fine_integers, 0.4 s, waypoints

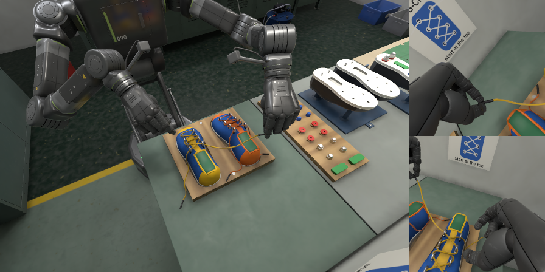R 551 -27 179, 22 43 -87, 98 -7 21, 23, tips 15 20 125, 15 74 126, 6 43 74, -10 40 66, -21 39 59. L 701 193 182, 16 -8 -98, -89 41 -18, 0, tips 14 -38 125, 17 -54 126, 6 -43 68, -9 -41 61, -21 -40 55. Base. Camera 927 -89 604, -56 24 -80, 45 89 -4
55070,-2706,17932,-20705,-20184,-7088,2319,1503,2035,12463,1487,7367,12569,647,4342,7401,-959,3990,6597,-2112,3936,5909,70092,19281,18197,-16405,25583,-2306,0,1448,-3763,12473,1664,-5359,12620,626,-4316,6832,-947,-4080,6097,-2139,-4033,5478,0,0,0

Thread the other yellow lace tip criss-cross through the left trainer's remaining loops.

50476,-12436,20234,-19937,-22178,-5524,3198,1501,1415,12453,1456,7932,12557,569,4317,7373,-965,3989,6557,-2176,3947,5859,69295,10607,15075,-19344,24483,-996,0,1501,-4317,12370,1744,-4784,12445,623,-4316,6821,-953,-4058,6136,-2117,-3984,5507,-5,14,-1
